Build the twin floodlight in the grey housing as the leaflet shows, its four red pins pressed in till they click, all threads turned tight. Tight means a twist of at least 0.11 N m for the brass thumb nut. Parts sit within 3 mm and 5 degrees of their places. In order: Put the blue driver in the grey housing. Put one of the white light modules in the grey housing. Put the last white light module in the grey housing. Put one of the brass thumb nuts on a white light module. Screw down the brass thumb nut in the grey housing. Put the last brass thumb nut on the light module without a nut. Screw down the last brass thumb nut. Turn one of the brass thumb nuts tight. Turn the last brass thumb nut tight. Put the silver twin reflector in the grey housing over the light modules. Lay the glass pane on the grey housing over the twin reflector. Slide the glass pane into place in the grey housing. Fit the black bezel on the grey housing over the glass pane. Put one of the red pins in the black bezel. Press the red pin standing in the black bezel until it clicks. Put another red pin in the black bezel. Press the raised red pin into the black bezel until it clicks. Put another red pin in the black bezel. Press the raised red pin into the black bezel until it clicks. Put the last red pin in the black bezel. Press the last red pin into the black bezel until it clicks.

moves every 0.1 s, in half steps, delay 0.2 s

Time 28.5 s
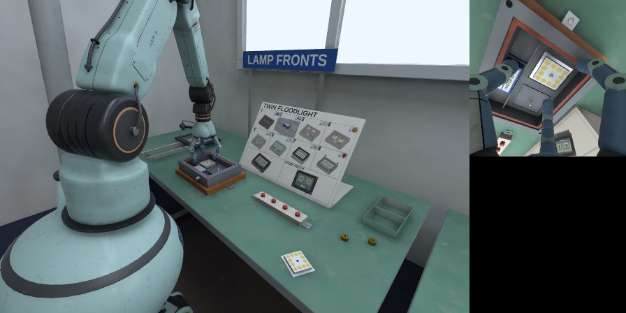C524 R468591459499600502571499571076t500454647i546523647m465520647e460458407

hold
R500500500t500501500
hold
R502496496t500490500i508505500m491505500
R507490489500504500500
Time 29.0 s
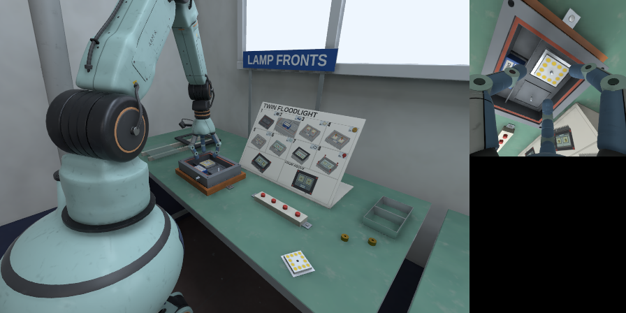C524 R468590459500600500571500571065t500459646i536520646m465520647e460458407

R516486472500510500500
R530486451500520500500t500498500
R541488432500528500500
R550492418500534500500
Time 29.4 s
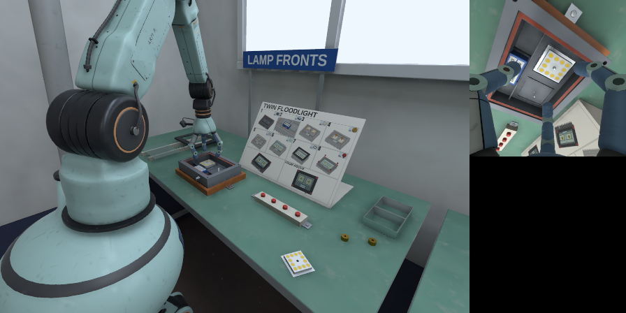C524 R470588456500600500573500568082t500450646i542524646m458524647e461456405

R554494410500538500500
R555496408500540500500
R554498410499542498500
R555502408497544500500
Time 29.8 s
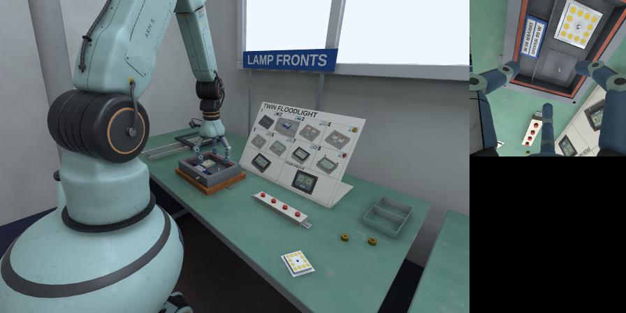C524 R482586436500600501589500545084t500450647i543525646m457525647e466449392

R555504408497546500500
R557504410499548498500
R555504408499548498500
R555504408499550498500
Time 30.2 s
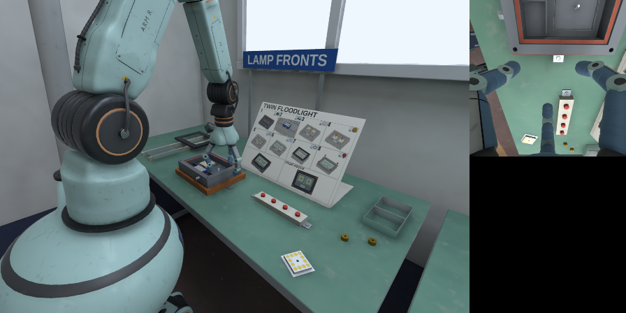C524 R492586419500600500599500517084t500450647i543525646m457525647e470447385

R555506408499552498500
R555508408500552500500
R557510410498552501500
R557510407497552500500
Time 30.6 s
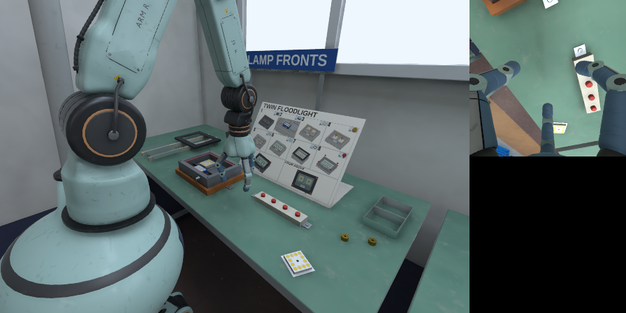C524 R505588396500600501597500474084t500450647i543525646m457525647e477445374

R555512408499552498500
R555512408499552498500
R555514408497550500500
R557516407497550500500
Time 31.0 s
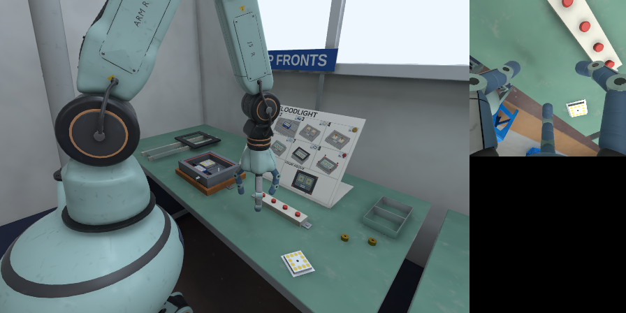C524 R517590376500600501579501439084t500450647i543525646m457525647e485447366

R555518411499548498500
R553520413499544498500
R548522422499538498500
R539522436497532500500
